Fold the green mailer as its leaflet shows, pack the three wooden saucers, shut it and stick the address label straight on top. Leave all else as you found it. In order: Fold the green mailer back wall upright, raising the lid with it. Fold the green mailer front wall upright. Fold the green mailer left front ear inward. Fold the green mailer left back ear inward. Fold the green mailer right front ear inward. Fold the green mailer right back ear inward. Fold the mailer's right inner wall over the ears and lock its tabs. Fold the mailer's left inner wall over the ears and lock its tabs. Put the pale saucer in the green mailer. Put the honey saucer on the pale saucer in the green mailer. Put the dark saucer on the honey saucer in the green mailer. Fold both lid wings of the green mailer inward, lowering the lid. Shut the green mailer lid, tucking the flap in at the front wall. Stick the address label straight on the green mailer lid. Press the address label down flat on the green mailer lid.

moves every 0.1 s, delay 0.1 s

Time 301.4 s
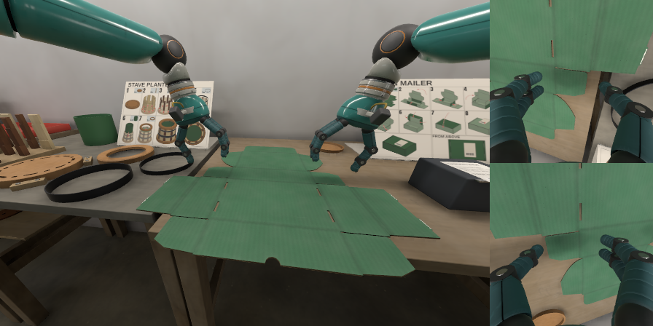C525 R550540350474597501404474505085t500449645i512550646m488550646e609478288 L469539354526597499404526506085t500551646i512450647m488450647e412470294 E500525

E444522
hold
hold
hold
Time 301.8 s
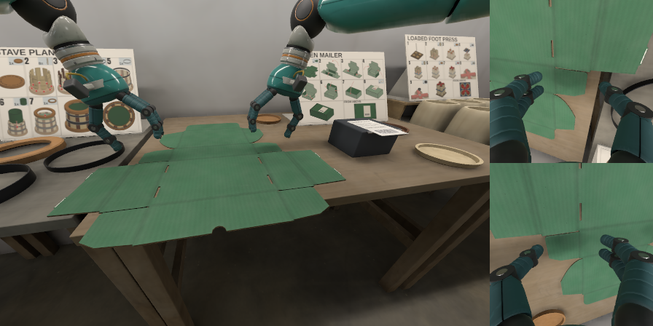C531 R519538358475597495405474481085t500449645i512550646m488550646e591476313 L439538342526597505405526481085t500551646i512450647m488450647e399468269 E485531

hold
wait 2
R499501509502500504500i500499500m500499500 L516502486504498503500e492491494
R499502518504501507500t500506500i500495500m500495500 L532504471507497506500
R500502521505501509500t500505500 L541504463509496506500
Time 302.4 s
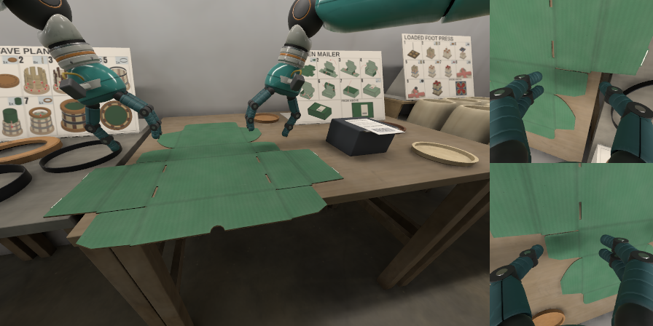C531 R518538360473596496406472480085t500449645i512550646m488550646e591477313 L441538339524597508405525480085t500551646i512450647m488450647e398467267 E485531

R500502521505501509500i500495500m500495500 L542505463509496506500
R500502522505501509500t500502500i500495497m500495497 L542504463509496507500
R499502522505501509500t500504497i500495496m500495496e501505499 L542505463509496507500
R499502522506501509500t500506495i500495496m500495496e500505499 L542505463509496506500
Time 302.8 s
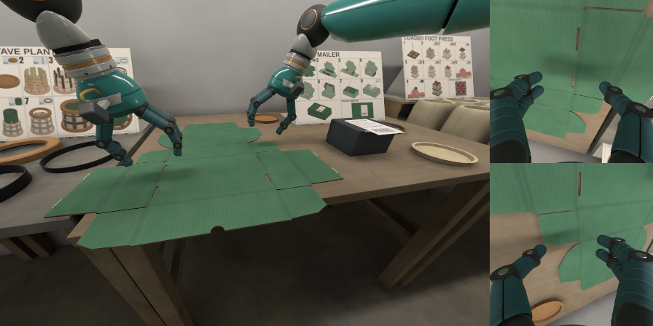C531 R517539369460592502410462480074t500453645i512544646m488544646e591480313 L458540324513597522404518478085t500551646i512450647m488450647e395463266 E485531

R500502522506501509500t500508500i500492497m500492497e499508499 L541505463509495506500
R499502522505501509500t500500499i500498497m500498497e497510499 L542505463509495507500
R499504522505501509500t500503494i500496493m500496493e495511500 L542506463508496507500
R499502522505501510500t500502493i500498493m500498493 L541505464509496507500
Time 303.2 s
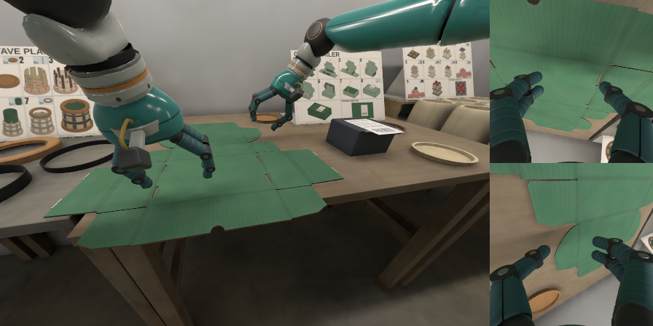C531 R517539379449585510415452478060t500460643i512537641m488537641e590483312 L476542308502593535404512474085t500551646i512449647m488449647e405465274 E485531

R499501522505501510500t500505492i500497493m500497493 L539506466509496506500
R498502522506501509500t500508491i500497494m500497494 L527514476506497504500
R498502522506501509500t500508493i500496496m500496496 L512520488502498502500
R499505519505501508500i500496497m500496497 L503519496e510511501
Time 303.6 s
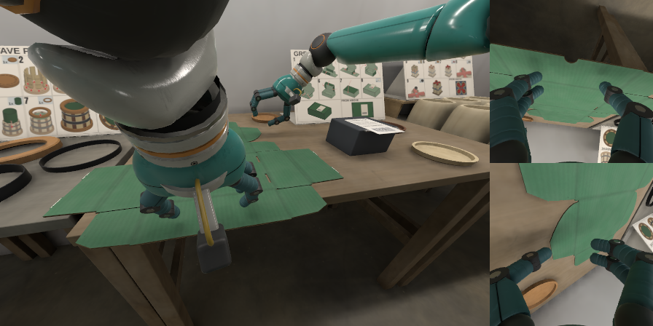C531 R516540387439577515422443475054t500463635i512534634m488534634e586487313 L491544296493589546405507471085t500551646i512449647m488449647e426473283 E485531

R499509516504501506500t500500502i500498499m500498499 L501513500
R499513510503500504500t500504502i500493497m500493497 L500509500
R499518504501500502500t500499500i500498500m500498500 L499510500
R500514501t500501498 L499509500
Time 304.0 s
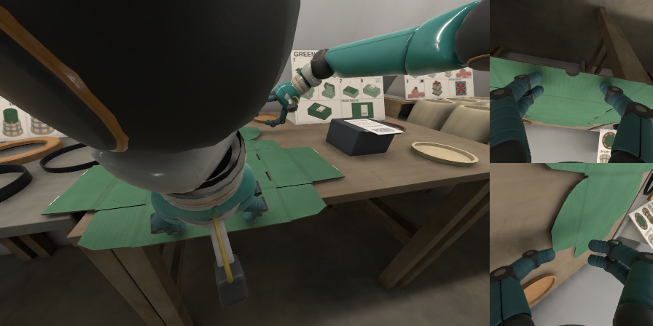C531 R515542395431569521428437472044t500469631i512530631m488530631e579491313 L492550295490588546405506469085t500552646i512450647m488449647e428476283 E485531

hold
hold
R492500500
R485500498 L499505500
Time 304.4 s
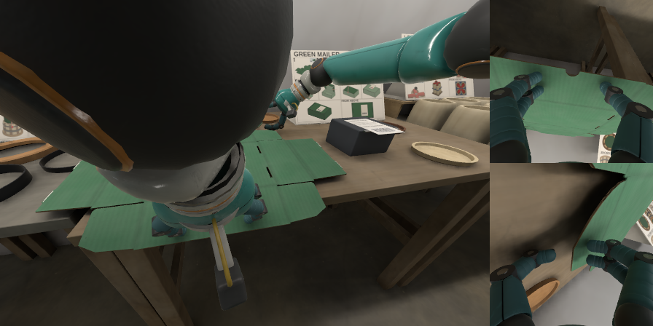C531 R515547395430569521428436472041t500471630i512528630m488528630e577493313 L492551295491588547405506469086t500552646i512450646m488449647e428477283 E485531

R480500497 Lt500499500
R482500497 L499504500
R482500497 L499498500
R483500497 L499491502
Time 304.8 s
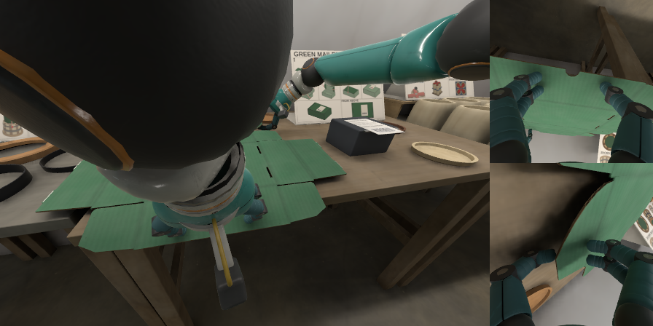C531 R509547394430569521428436472041t500471630i512528630m488528630e575493313 L492551295491588547405506469086t500552645i512449646m488449647e428477283 E485531

R489499498 L498487509
R496499500 L496485517500501500500
L495487520500505500500
L495492520500510500500
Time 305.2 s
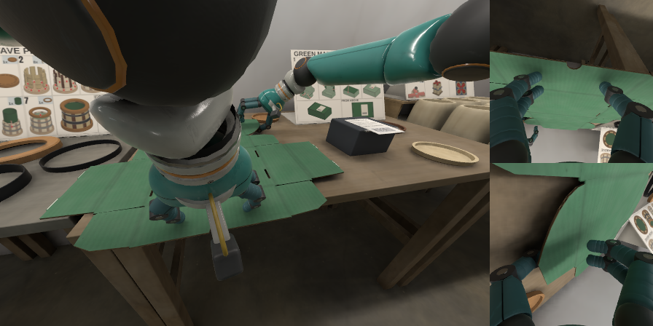C531 R503547393430569521428436472041t500470630i512528630m488528630e573494313 L491547298491588546405506470085t500551645i512449647m488449647e426473283 E485531

L494497519500514500500
L494499518500516500500
Rt500501500 L494499517501517500500e482487493
L495500517501517500500
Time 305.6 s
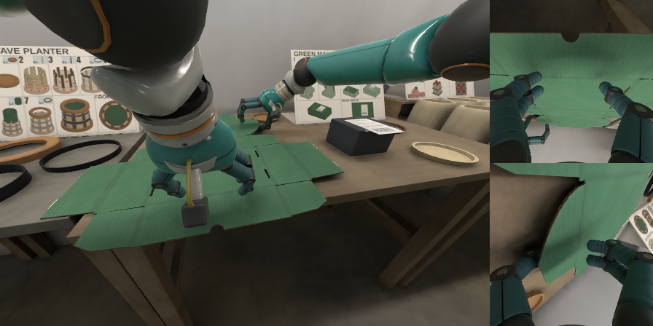C531 R503547393430569521428436472041t500470630i512528630m488528630e573494313 L489545306499588547401506488085t500551645i512449647m488449647e419468281 E485531

L495503516500515500500
L496506512500512500500
L498511507500507500500
L499515502500503500500
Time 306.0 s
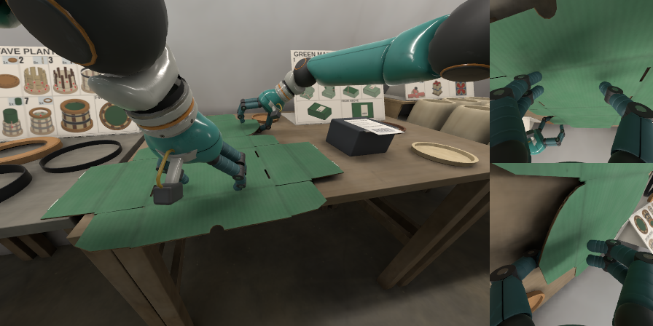C531 R503547393430569521428436472040t500471630i512528630m488528630e573494313 L488545312509588547400505508085t500551645i512449647m488449647e413465278 E485531

L500515500
L500512500t500501500
hold
Rt500501499
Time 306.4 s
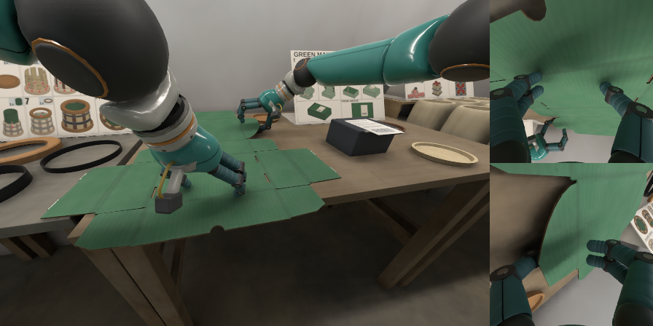C531 R504547393430569521428436472041t500471630i512528630m488528630e573494313 L488550313511588547401505513085t500552645i512449646m488449647e413468278 E485531

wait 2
Lt500499501
Li500499501
hold
R500499502
hold
